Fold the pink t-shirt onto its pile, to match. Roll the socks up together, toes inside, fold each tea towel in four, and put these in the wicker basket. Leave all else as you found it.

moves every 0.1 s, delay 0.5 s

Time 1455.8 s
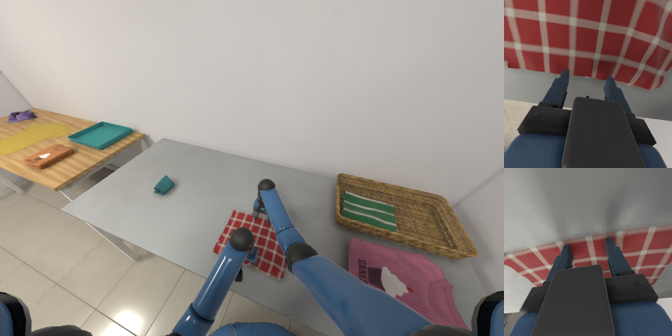C542 R512700369495599487594500465060e537638300 L493691320504599510594500465064e449659251 E500542

L499504500498499501500
L500505500498500501500
L500507500498500501500
L500507500
L500507501
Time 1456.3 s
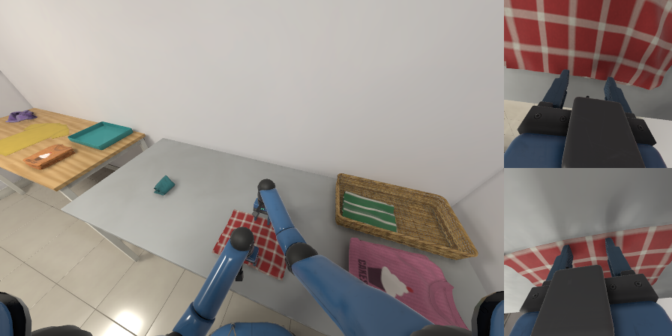C542 R512700369495599487594500465060e537638300 L493692320504599509594500465076e449658251 E500542

L500507500
L500506500
L500506501
L500505501
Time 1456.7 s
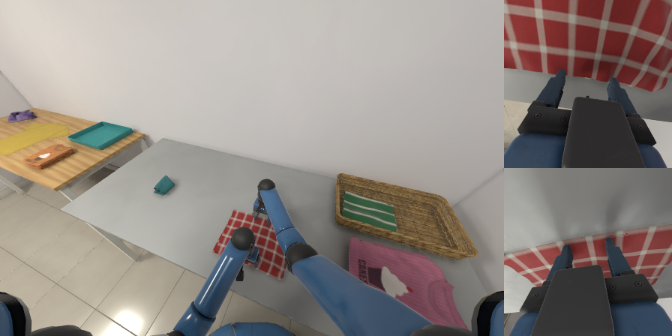C542 R512700369495599487594500465060e537638300 L493694319502600507594500465076e450658252 E500542

L500503500
L500502500
hold
hold
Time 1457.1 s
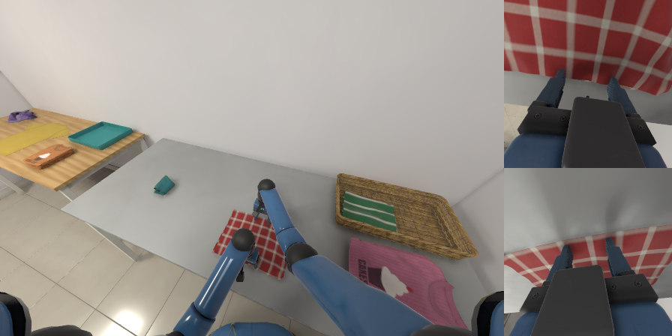C542 R512700369495599487594500465060e537638300 L493697319502600507594500465076e449658251 E500542

hold
hold
R501504500 L500501501
L500503501
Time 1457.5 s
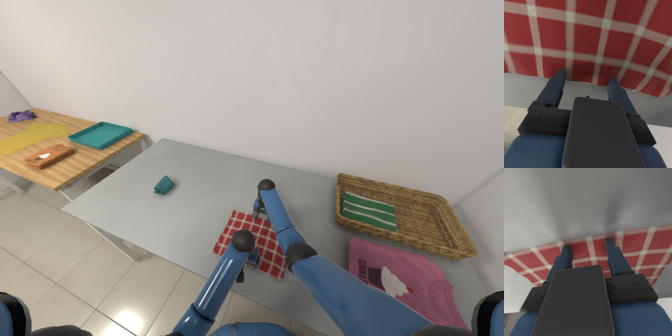C542 R512700369495599487594500465060e537638300 L493698319502600506594500465076e449659251 E500542

L500504501
R501505500 L500504501
L500504501
L500504501
L500505501
R501504500
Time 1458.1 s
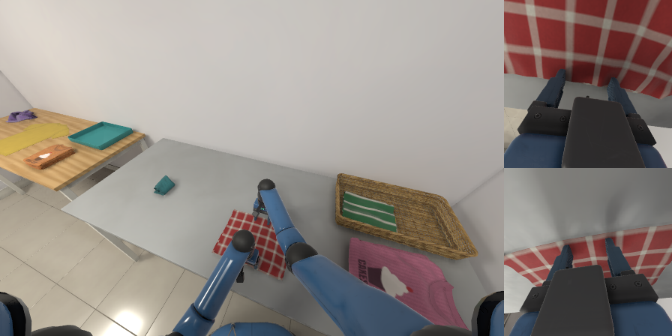C542 R512700370495599488594500465060e537637300 L493699320502600507594500465076e449659251 E500542

hold
hold
R501505500499500500497 L500505501499500500497
hold
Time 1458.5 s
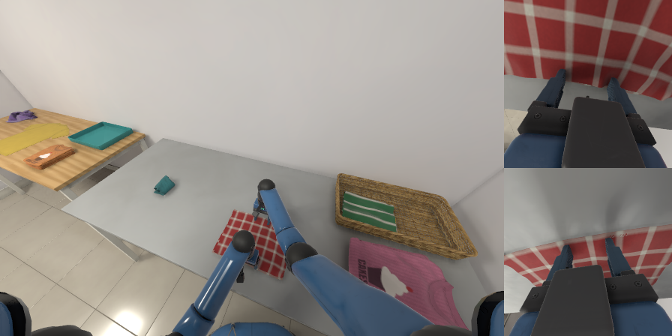C542 R512700370495599488594500465060e537637301 L493700320502600507594500465076e449659251 E500542

L500504501
R501505500499500500497 L500504501500500500497
L500504501500500500497
R501504499500500500497 L500504500
L500504500500500500497
R501505500499500500497
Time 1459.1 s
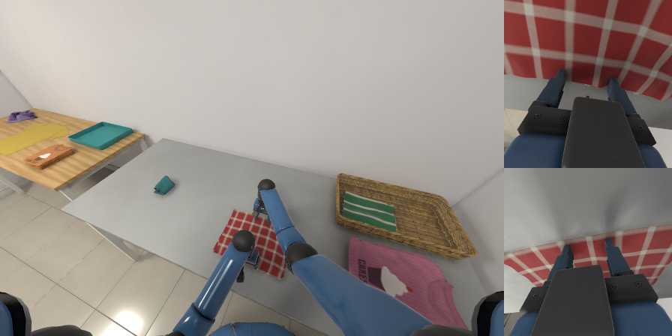C542 R512700370495599488594500465057e537637301 L493700320502600506594500466073e449659252 E500542

L500505500500500500497
R501505499499500500497
L500504500499500500497
R500505499499500500497
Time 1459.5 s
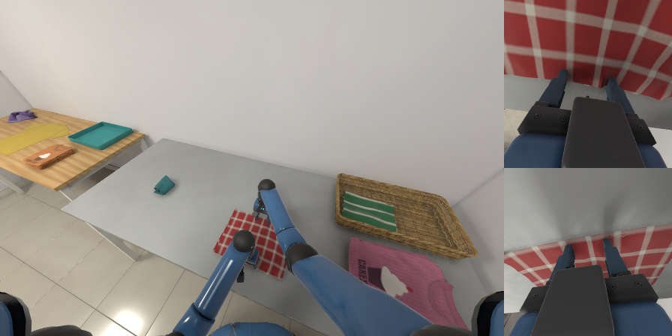C542 R513700370495599488594500465053e537638300 L493700320502600507594500466068e449659251 E500542

R500506499 L499504500499500500497
R501506499500500500497
R501505499 L500505500500500500497
R500505499499500500497
